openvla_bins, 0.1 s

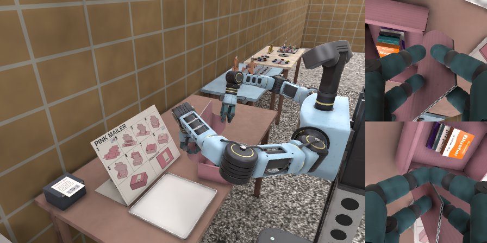R 219 -6 1316, -18 98 10, 5 11 -99, 0, tips 19 -2 126, 19 8 126, -19 14 129, -19 0 128. L 48 113 1100, 21 65 73, -96 1 27, 4, tips 19 12 129, 19 -8 129, -19 -10 129, -19 13 130. Base. Camera 789, -2 -89 -46

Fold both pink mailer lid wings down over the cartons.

128 128 128 128 128 128 0 128 123 131 128 135 132 128 135 132 128 121 133 128 128 128 128 128 128 24 128 128 128 128 127 129 128 128 128 128 129 128 128 128 128
